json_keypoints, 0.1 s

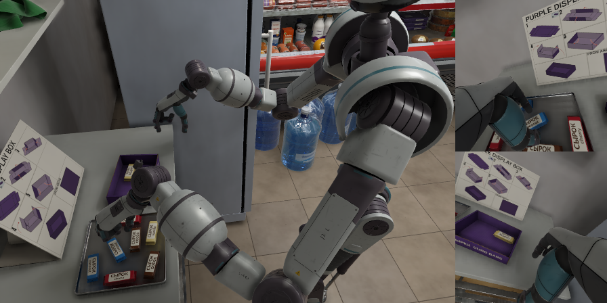R 670 -175 139, -2 10 -99, 100 8 -1, 56, tips 22 6 153, 21 110 155, 9 54 93. L 716 296 79, 14 -13 -98, -75 -66 -2, 24, tips 21 -27 153, 22 -89 154, 9 -54 92. Base. Camera 276 881 948, 12 -75 -65, -99 -15 -1
{"right": {"points": [672.6, -186.8, 258.7, 632.3, -177.7, 139.8, 708.1, -171.5, 138.9], "thumb": [21.6, 5.9, 153.3], "index": [21.4, 110.4, 154.7], "middle": [8.6, 54.2, 93.3]}, "left": {"points": [699.2, 311.7, 196.5, 699.4, 281.5, 78.3, 732.2, 310.3, 79.1], "thumb": [21.5, -27.2, 153.1], "index": [22.3, -88.8, 154.5], "middle": [8.8, -53.8, 92.5]}, "base": [0.0, 0.0, 0.000]}

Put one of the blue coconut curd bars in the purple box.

{"right": {"points": [672.9, -186.7, 259.0, 632.7, -177.8, 140.0, 708.2, -171.5, 139.1], "thumb": [21.6, 5.9, 153.4], "index": [21.4, 111.1, 154.9], "middle": [8.1, 54.3, 93.2]}, "left": {"points": [692.2, 347.0, 185.6, 692.2, 317.0, 67.4, 723.2, 347.2, 67.7], "thumb": [21.6, -27.0, 153.1], "index": [22.3, -88.7, 154.4], "middle": [8.8, -53.9, 92.6]}}
